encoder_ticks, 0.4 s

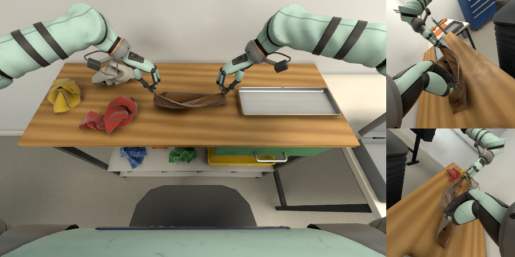R joints 84 62 -76 97 142 -67 -23, 466 -111 983, -17 3 -99, 7 100 2, 0, tips 13 38 102, 17 47 104, 4 45 104. L joints 75 62 -63 96 139 -77 -18, 474 139 983, -17 -3 -99, -10 100 -1, 0, tips 13 -38 102, 18 -47 104, 3 -43 103. Torso joints 248. Base. Head 0 55. Camera 125 0 1355, 47 0 -88, 0 -100 0
3006,2751,1184,3156,3669,1283,1787,0,13,38,102,17,47,104,4,45,104,2896,2755,1334,3136,3633,1174,1841,0,13,-38,102,18,-47,104,3,-43,103,248,0,0,2048,2047,2674

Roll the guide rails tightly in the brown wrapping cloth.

3026,2679,1187,2985,3758,1172,1779,0,14,45,99,17,39,101,4,44,103,2942,2676,1321,2961,3710,1076,1836,0,15,-46,99,17,-39,102,3,-42,103,248,0,0,2048,2045,2674
